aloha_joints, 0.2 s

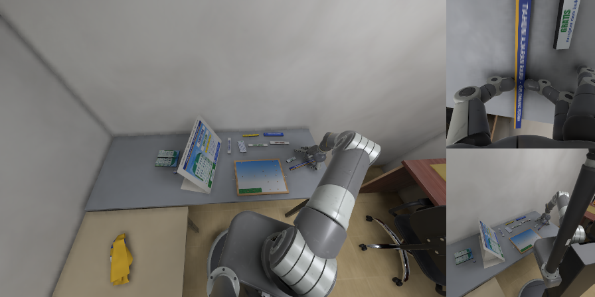R joints 21 80 5 58 -16 47 -69, 720 -202 5, 4 4 -100, 78 63 6, 15, tips 0 -22 157, 30 113 166, 0 16 160, -30 113 166. Torso joints 981. Base. Camera 7 180 988, 53 19 -83, 33 -94 0
[0.365, 1.398, 0.095, 1.007, -0.282, 0.827, -1.197, 0.10, 0.000, -0.022, 0.157, 0.030, 0.113, 0.166, 0.000, 0.016, 0.160, -0.030, 0.113, 0.166, 0.981, 0.000, 0.000, 0.000]

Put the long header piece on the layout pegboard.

[0.365, 1.394, 0.095, 1.011, -0.282, 0.828, -1.197, 0.00, 0.000, -0.021, 0.157, 0.030, 0.108, 0.169, 0.000, 0.013, 0.158, -0.030, 0.108, 0.169, 0.981, 0.000, 0.000, 0.000]
